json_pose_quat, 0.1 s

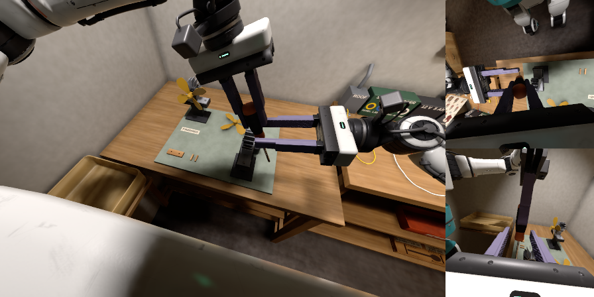R 409 -4 284, -1 97 -23, 100 1 0, 56. L 410 19 314, 0 -42 -91, 0 91 -42, 28. Base. Head 15 53. Camera 142 19 556, 58 16 -80, 26 -97 0
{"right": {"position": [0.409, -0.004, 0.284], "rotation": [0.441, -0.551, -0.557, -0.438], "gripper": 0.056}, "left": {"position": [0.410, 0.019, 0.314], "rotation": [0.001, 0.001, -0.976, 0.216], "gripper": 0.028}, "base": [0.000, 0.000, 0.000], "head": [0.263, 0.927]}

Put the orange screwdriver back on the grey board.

{"right": {"position": [0.410, 0.000, 0.283], "rotation": [0.440, -0.551, -0.556, -0.439]}, "left": {"gripper": 0.019}}
